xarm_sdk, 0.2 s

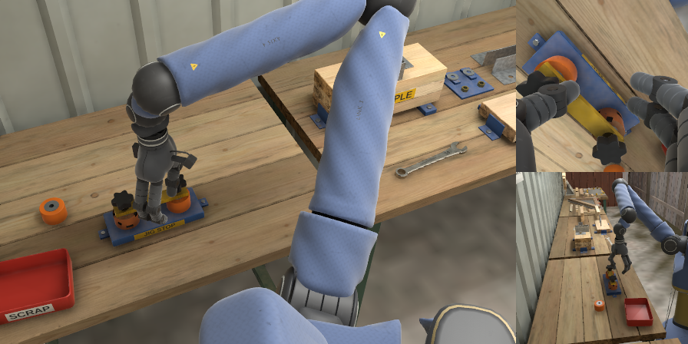R 429 -486 110, 0 -1 -100, 14 99 -1, 54, tips 0 -36 176, 15 40 178, -15 41 178. Base. Camera 63 290 1035, 14 -69 -71, -98 -20 0
arm.set_servo_cartesian([428.5, -486.1, 109.8, -179.7, 0.0, 171.8])
arm.set_gripper_position(302)
arm.move_thumb(0.0, -36.2, 175.5)
arm.move_index(15.2, 40.1, 177.8)
arm.move_middle(-15.2, 40.8, 178.1)
base.move(0.0, 0.0, 0.0)

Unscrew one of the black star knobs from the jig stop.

arm.set_servo_cartesian([414.3, -501.5, 108.7, -180.0, -0.1, 159.5])
arm.set_gripper_position(327)
arm.move_thumb(0.0, -41.1, 176.5)
arm.move_index(15.2, 40.2, 177.7)
arm.move_middle(-15.2, 40.9, 177.8)
base.move(-0.1, 0.0, 0.0)
